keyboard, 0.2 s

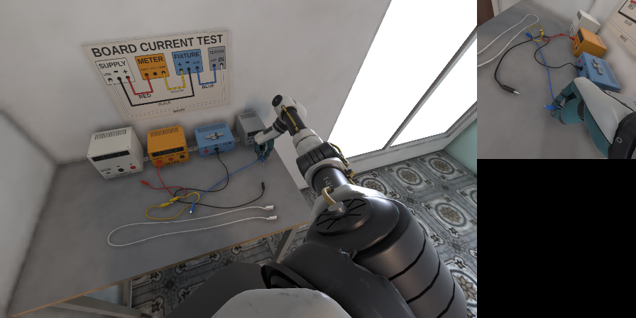R 102 643 571, 0 98 -22, -100 0 0, 0, tips 12 38 125, 17 55 126, 7 45 66, -10 42 58, -22 41 53. Base. Head -40 49. Camera 685, 0 75 66, 100 0 0

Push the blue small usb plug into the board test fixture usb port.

> r17 w2 e2 l1
